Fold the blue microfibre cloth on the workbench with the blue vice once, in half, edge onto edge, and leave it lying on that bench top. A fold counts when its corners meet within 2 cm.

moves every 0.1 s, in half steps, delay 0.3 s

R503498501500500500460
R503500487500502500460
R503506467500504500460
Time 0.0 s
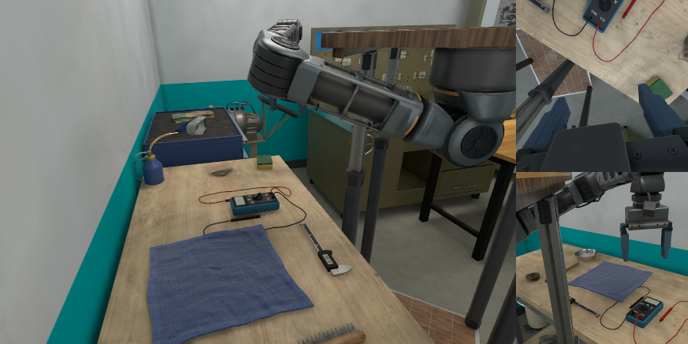C524 R522556497500600501415500552094e510513410

R505514444500508500500
R504520424500512500500
R502524411500514500460
R502524407498514501460
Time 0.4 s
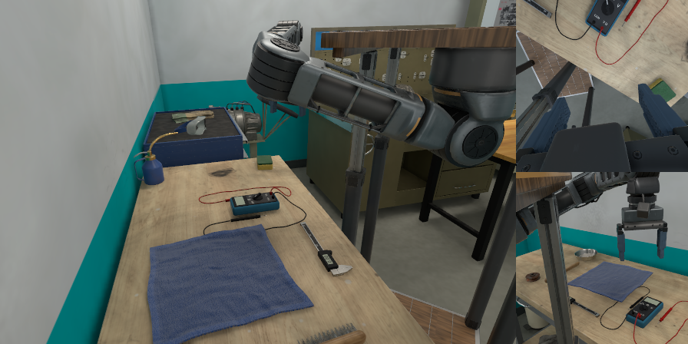C524 R522557492500600501416500554092e510514406

R504526406497512499463
R504526406499512498500
R504526406500514500500
R504526406498514501500
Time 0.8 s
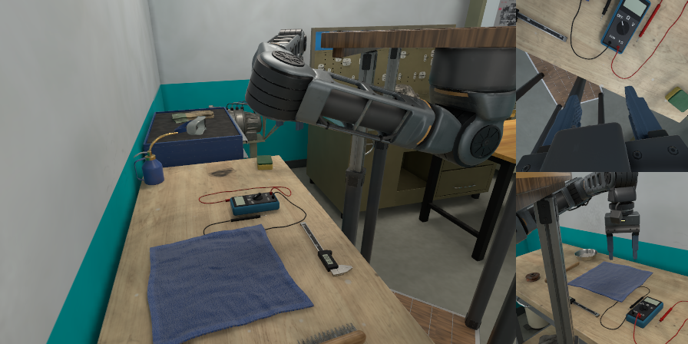C524 R522563475499600501421499562060e510519387

R502526407497514499500e537520405
R502528407499514498500e551508401
R505530408500514500500
R503530409500514500500
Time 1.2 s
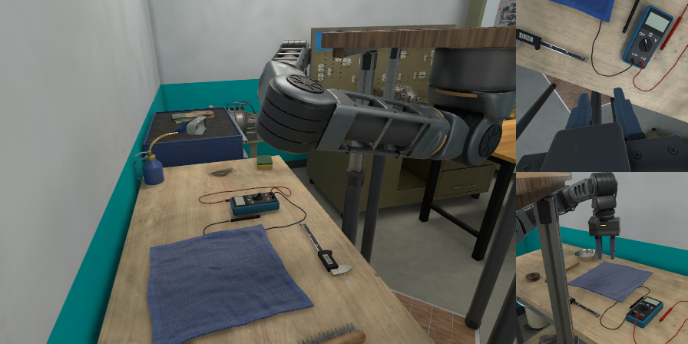C524 R523570451500600501429499571032e515526365

R503530409500514500500
R502530407498512501500e575518413
R503532409497512499500e583506416
R503534409497514499500e583522425
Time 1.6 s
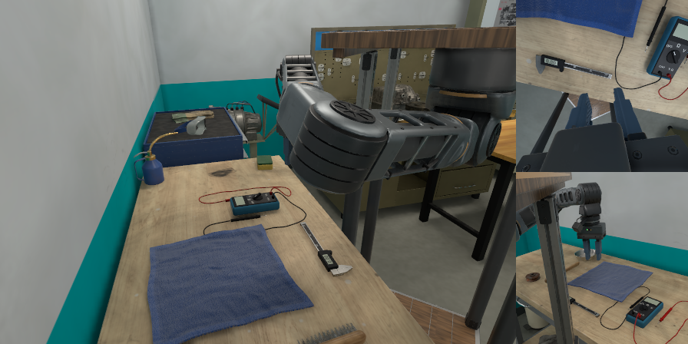C524 R523576432500600501436499577032e526532343

R502536410500514500500
R502536411500514500500
R502538411498514501500
R501540412498514501500
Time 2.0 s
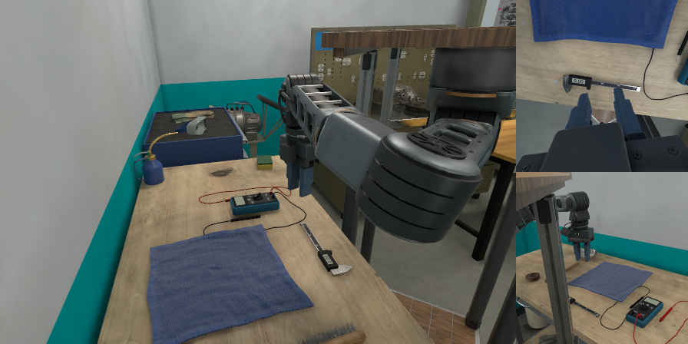C524 R523585409500600500446500584032e544537325

R502544414500514500500
R502548416500514500500
R502554423498512501500
R502560429498512501500
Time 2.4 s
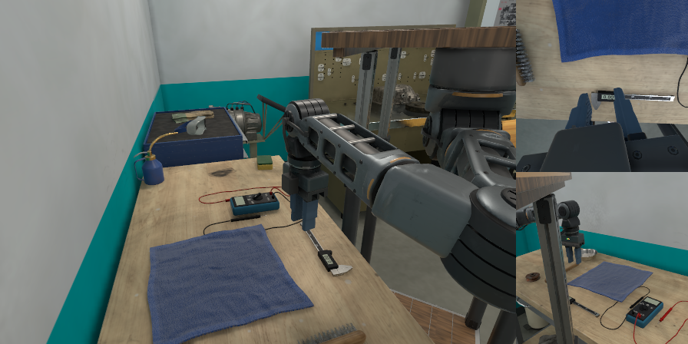C524 R523595389500600501455499589032e564548312

R501560444498512501500
R501554466
R500536487
R500514496
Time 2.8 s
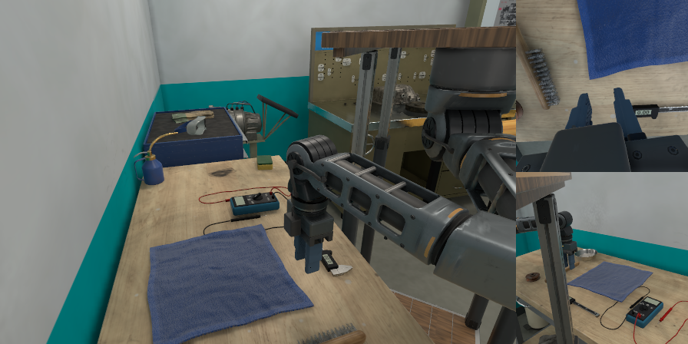C524 R523608372500600501464499593032e583558307

hold
R501496502500502500500
hold
hold
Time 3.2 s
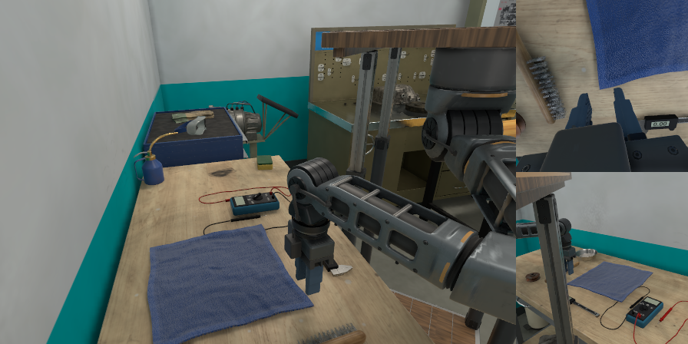C524 R523615368500600500466500594032e588563306

R499506503
R500520504
R501532506
R501542506e503532505
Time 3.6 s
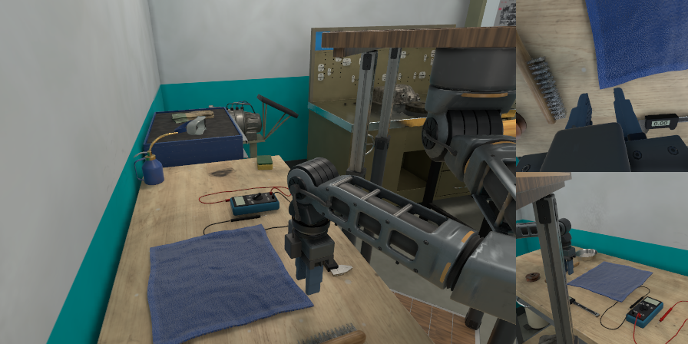C524 R523615368500600500467500594032e588563306

R500544504e504534507
R501542502e505530506
R501534502
R501524502
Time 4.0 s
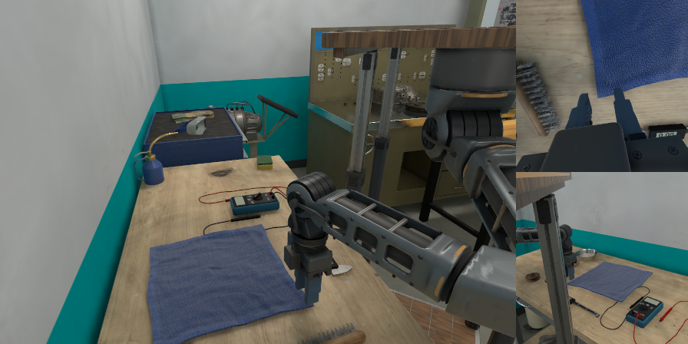C524 R523624369500600500467500594032e588568307

R501510502
R501506502
hold
hold
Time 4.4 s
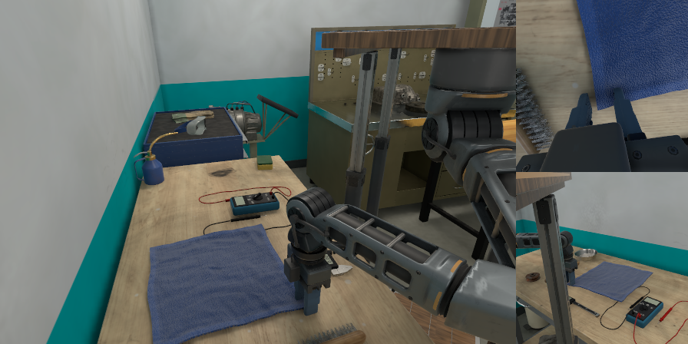C524 R523630369500600500467500594032e589573308

R501504502
R501500502497500499468
hold
hold
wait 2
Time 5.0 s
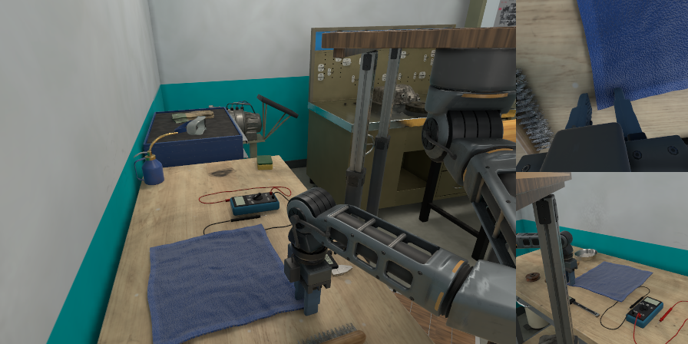C524 R523630369499600501467499594032e589573308

R501502502499500498500
hold
hold
R501498502
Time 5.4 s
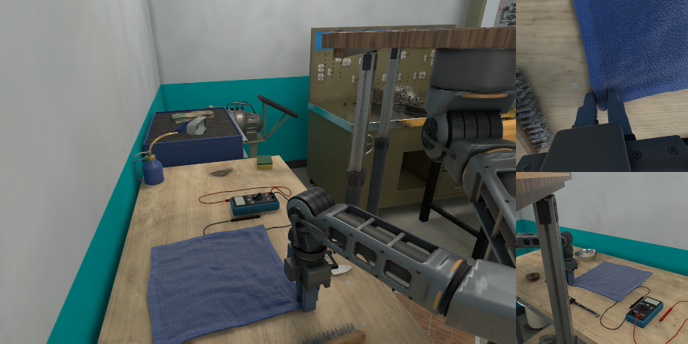C524 R523630369499600500467499594013e589573308

R497486513
R495470525497500499500
R489450537492500497500
R486438547489500496500
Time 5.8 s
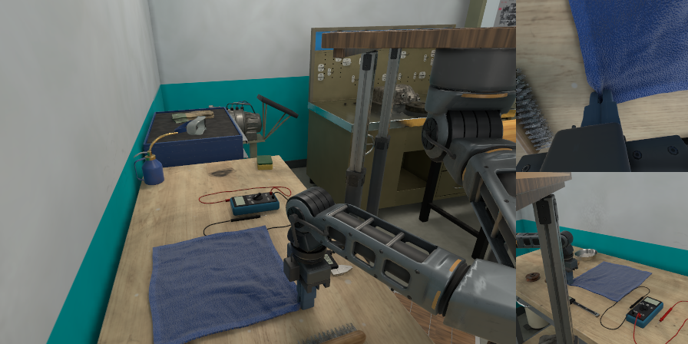C524 R523630369500600500467500594004e589572308

R483432556487500496500e396420521
R481432556487500496500e395402528
R479434560487500496500e396394539
R479440564488500495500e401410552
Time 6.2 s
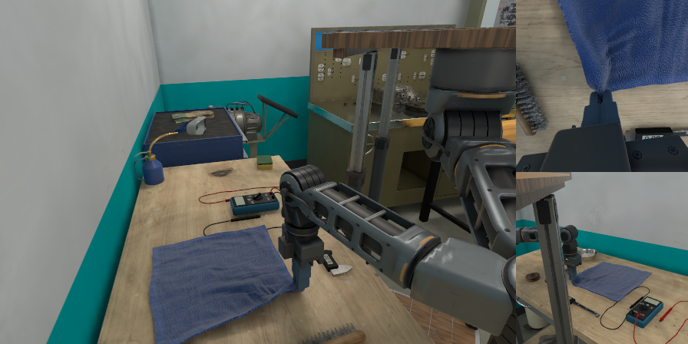C524 R521622375501600497467504594004e576566310

R479446569487500493500e404428562
R477454574486500494500e403420578
R475470580487500496500e407432587
R474490582487500496500e411472590
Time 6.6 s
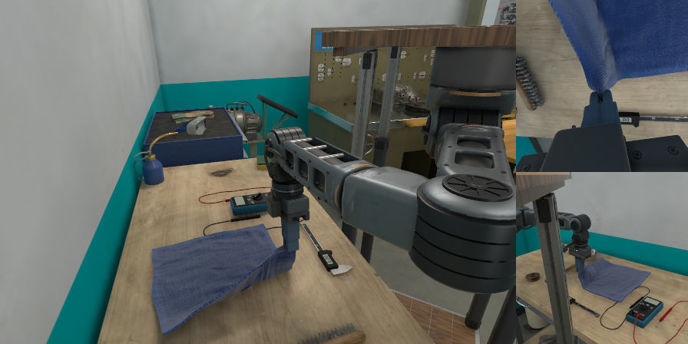C524 R516607390505599485467515593004e553544318

R475512580487500496500
R476528577487500496500
R478540572487500496500e434500596
R480546566487500497500e444492598
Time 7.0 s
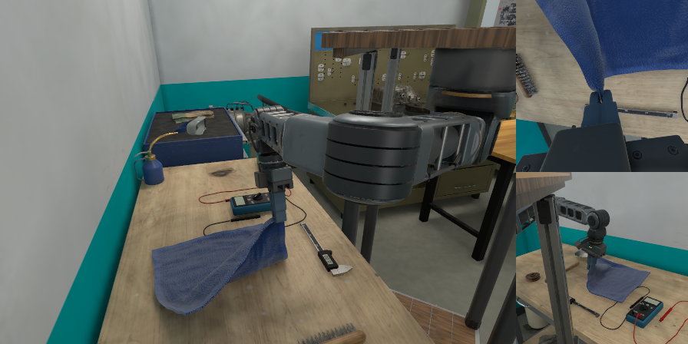C524 R511600405509597476468525591004e532532337

R484542553490500498500e458506577
R488534539492500497500
R496518522
R502504508498500501500
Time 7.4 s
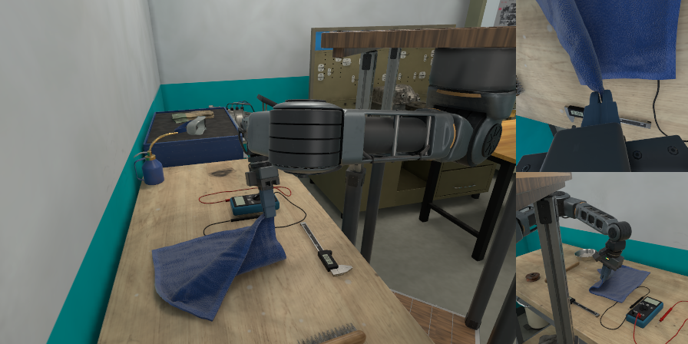C524 R505609424513593465469537587004e516532359

hold
hold
hold
hold
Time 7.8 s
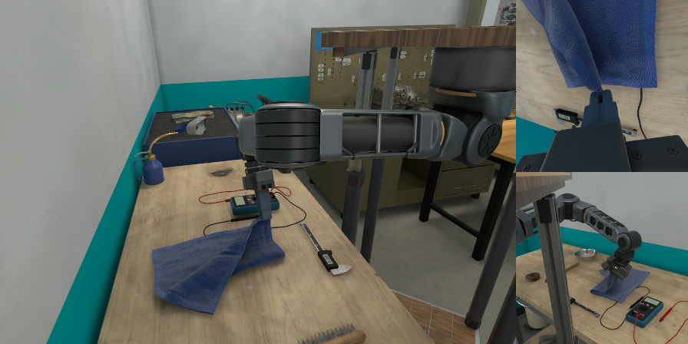C524 R503614429514591462469540586004e512535367

R503494501
hold
R503494501
hold
hold
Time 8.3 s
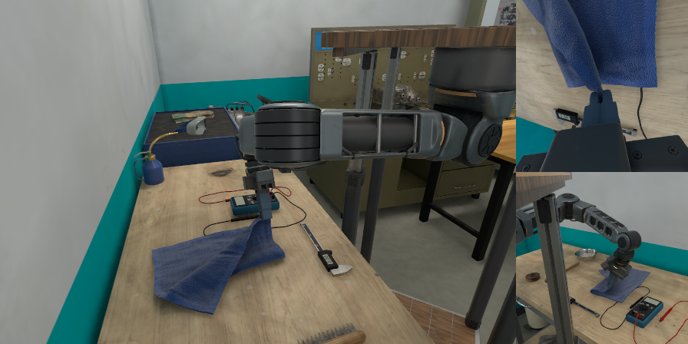C524 R503614429513592462469540586004e512535367

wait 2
R499506512
R496518524
R494526532
R493530535
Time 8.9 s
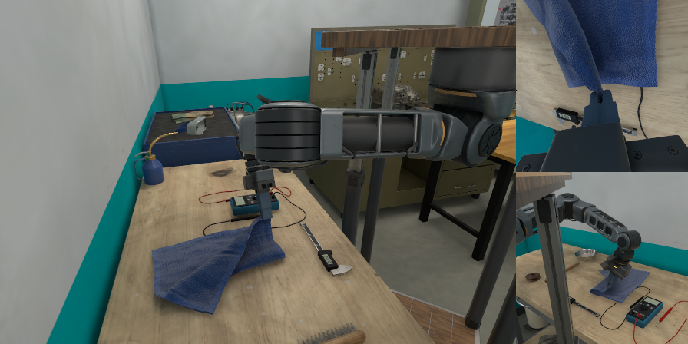C524 R503614429514591462469540586004e512535367

R493532535
R493530530
R496524524
R497518517500500500520
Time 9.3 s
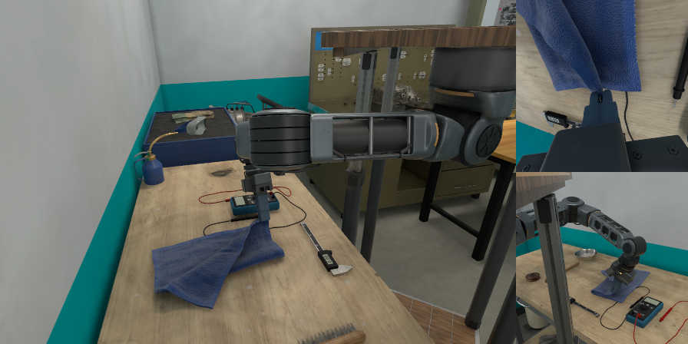C524 R502620435514591462469541586004e509539373

R499508507
hold
hold
hold
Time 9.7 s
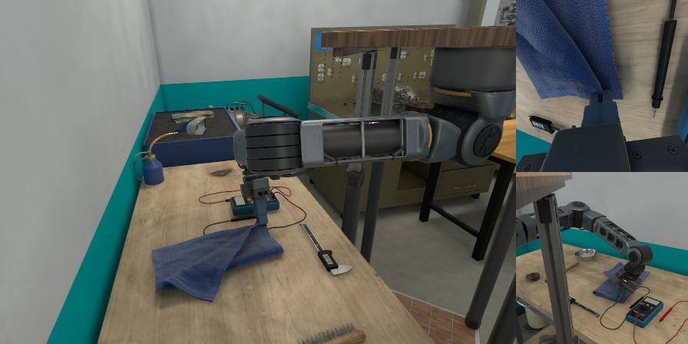C524 R500626440514591462469541586004e507544379

hold
hold
hold
R494478505500500500508
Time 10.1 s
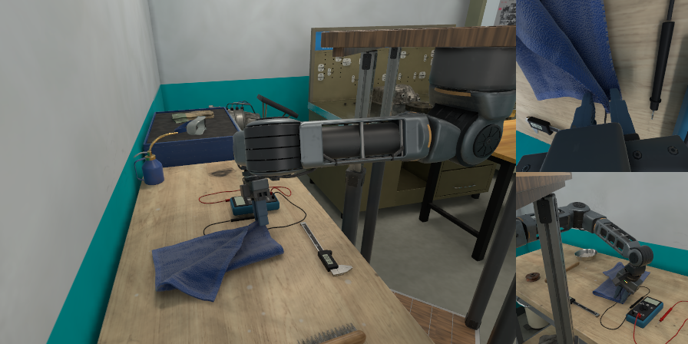C524 R500626441514591462469541586024e507544379

R486460503501498502500
R475452481504488504500
R468454454509476509500
R465462435510470511500
R468470427510470511500
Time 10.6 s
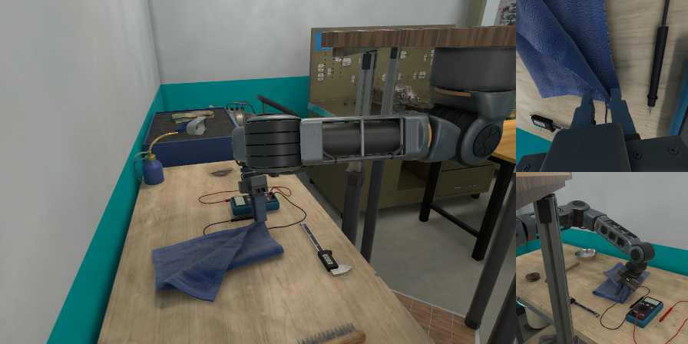C524 R498622441514592462468540586024e508542379

R468476422510470511500
R468480420510470511500
R468484420510468511500
R469486417510468511500
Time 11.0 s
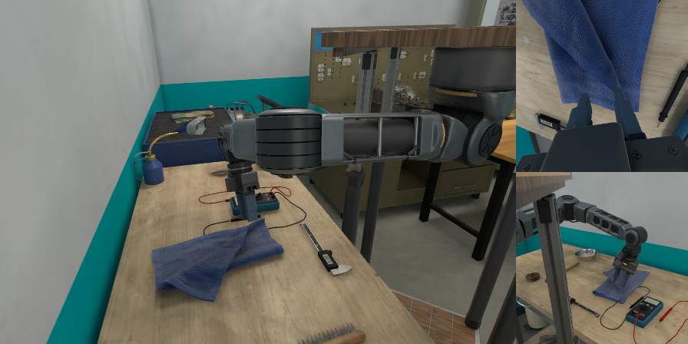C524 R490614428514595472448531580032e514536363

R470490419511470512500
R471492416511470512500
R472494418510470511500
R472496418510470511500
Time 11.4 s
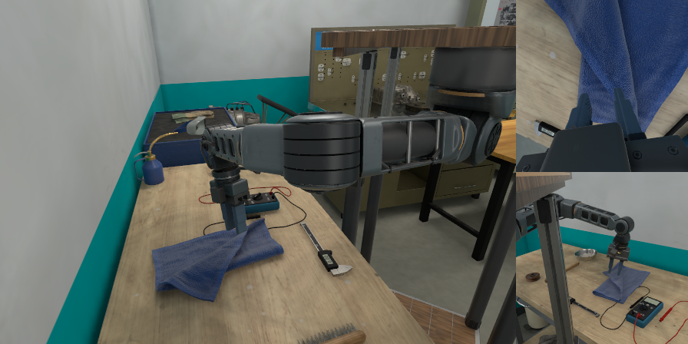C524 R483611410512598483429520567032e524535346

R472500418510470511500
R473504420510470511500
R477512436506478508500
R485516452505484506500
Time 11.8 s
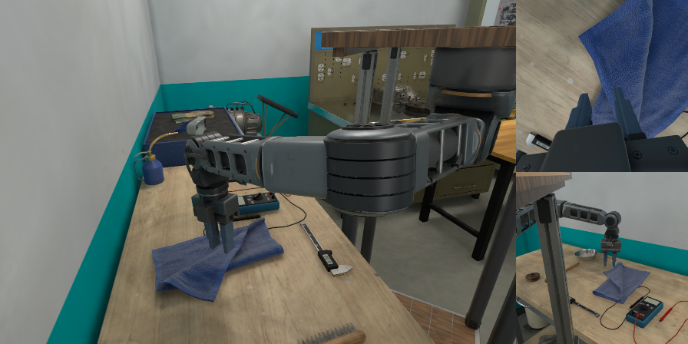C524 R476611391506600493414509550032e535536332

R493510477
R499502494
hold
hold
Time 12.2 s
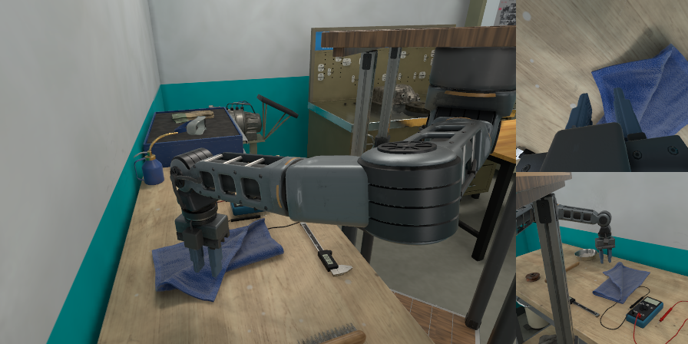C524 R471613376500600500406500534032e543540325

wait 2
R502496504
R500496504
R500496504
hold
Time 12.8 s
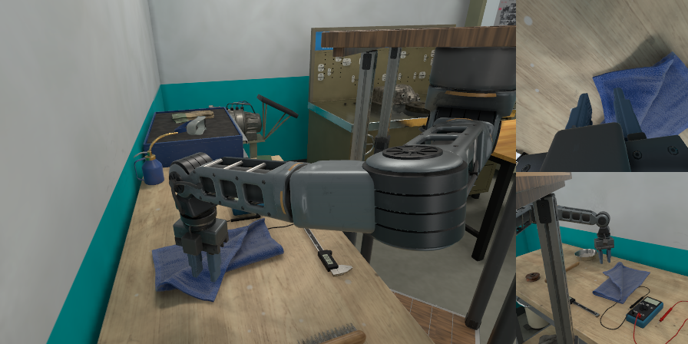C524 R471614375500600500406500533032e544540325

hold
hold
R503512501500496500500
R504528500500490500500
R506540499498486501500
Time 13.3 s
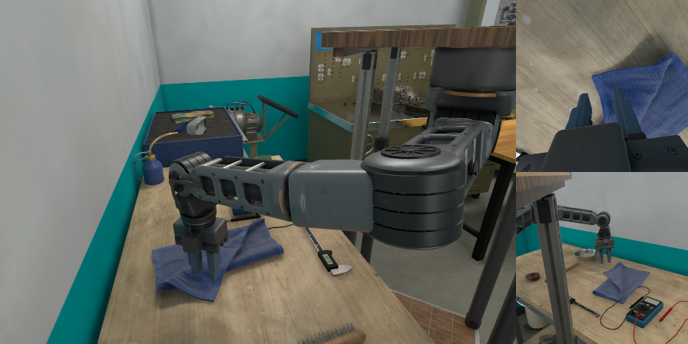C524 R470614376500600500406500533032e543540325

R506544499498484501500
R504546500500488500500
R503540501500494500500
R503530501
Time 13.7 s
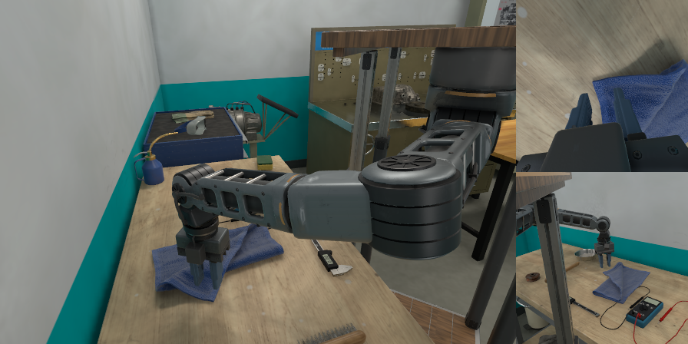C524 R471621375500600500403500525032e543543325

R501520502
R501508502
hold
hold
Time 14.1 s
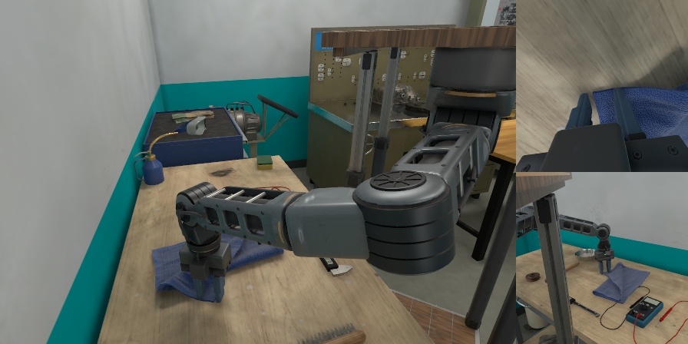C524 R471630375500600500402500521032e543548325

hold
R503502501500498500468
hold
R501502502499500498500
hold
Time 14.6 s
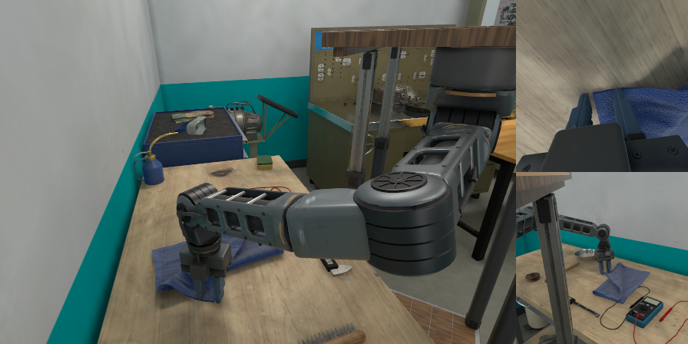C524 R471630375499600500402499521031e543549325

hold
hold
hold
hold
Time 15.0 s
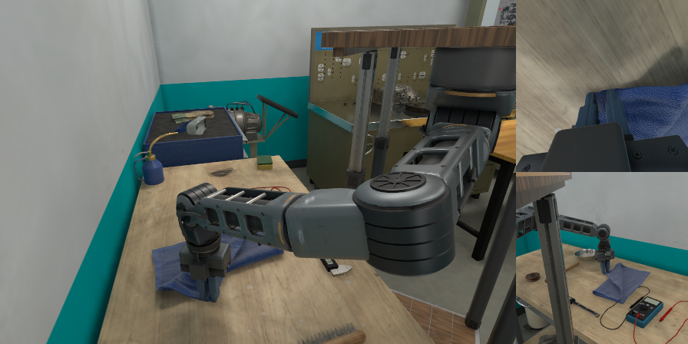C524 R471630375499600500402499520010e543549325

R503498501
R495484507499504498500
R486468516498510496500
R479452522495520494500
R476444523492528493500
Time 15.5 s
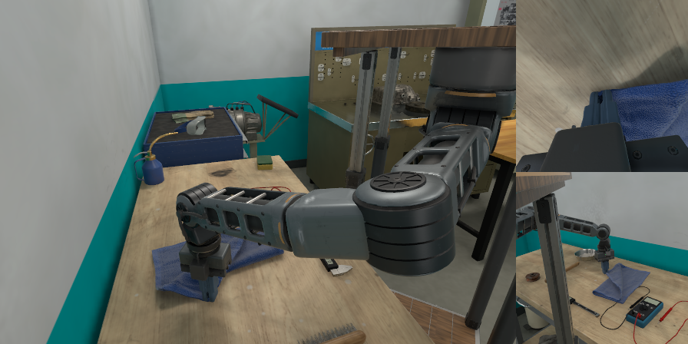C524 R471630375499600500402499520004e543549325

R475442526493532490500
R473444527493532490500
R471446528492532493500
R470448529492532493500
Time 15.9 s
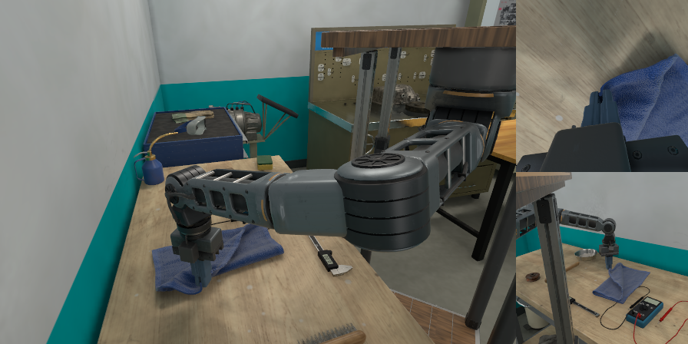C524 R467621379503600496406504534004e537543331

R466452531491532491500
R465456533493532490500
R463464539491532491500
R460474540492532493500
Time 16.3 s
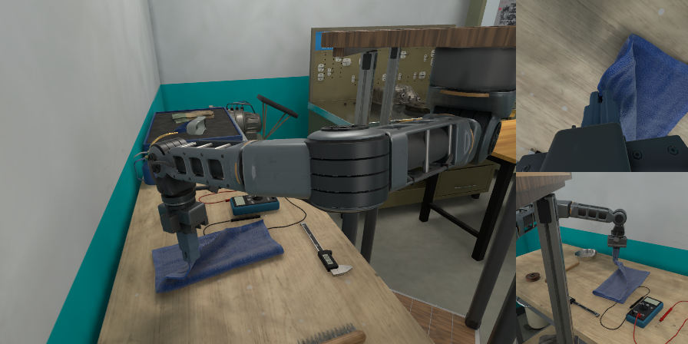C524 R461611385508599490416512553004e528537341

R456492542492532493500
R455508540492532493500
R458524537491532491500
R461530533492532493500
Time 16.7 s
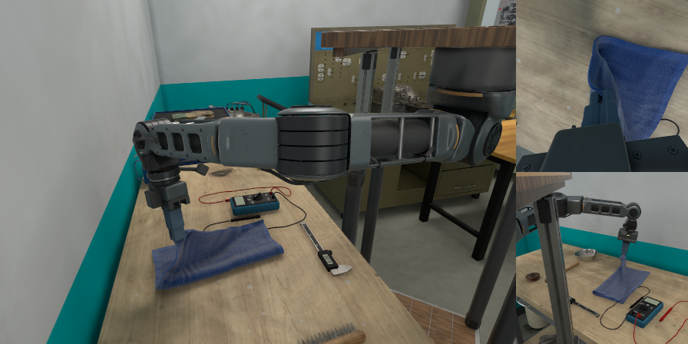C524 R451602394512597481435522573004e518534355

R466534531492532493500
R473532527495528494500
R483518515496516497500
hold
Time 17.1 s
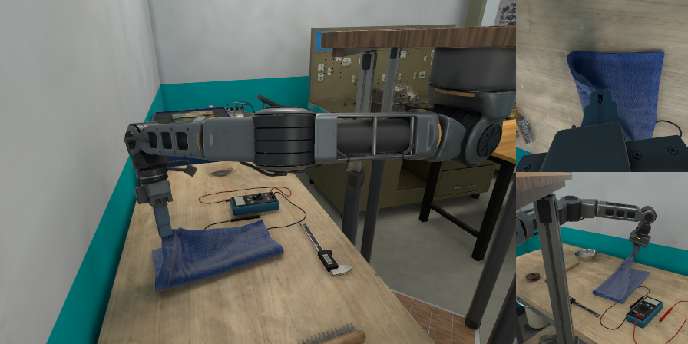C524 R441607402512595472456531584004e510538371

R503496501
hold
hold
hold
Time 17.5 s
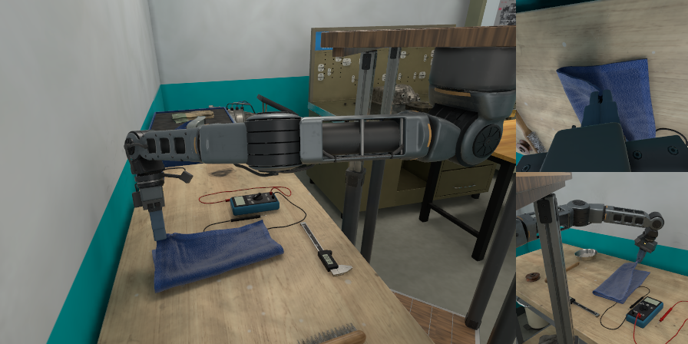C524 R437612405512594468468534588004e507542380

R504496498
R503496496
hold
hold
hold
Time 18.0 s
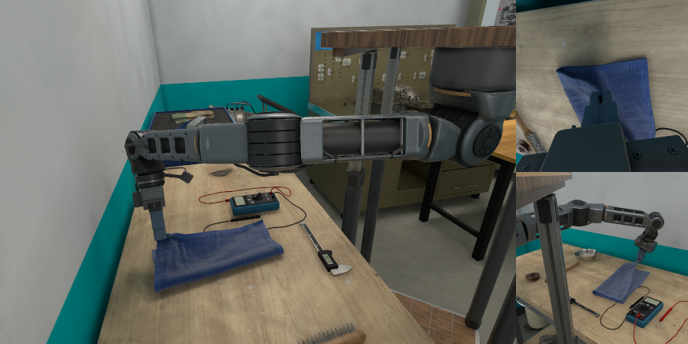C524 R437612405511594468468534588004e508542379

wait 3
R497506508
R488518517
R482530522
R480536523
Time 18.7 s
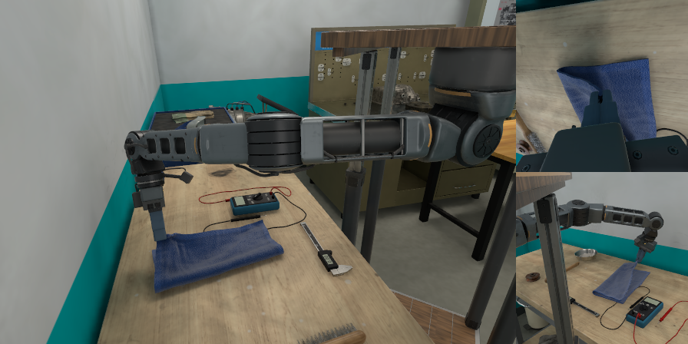C524 R437612405511594468468534588004e508542379

R482536522
R483534520
R488528515
R494518510500500500520
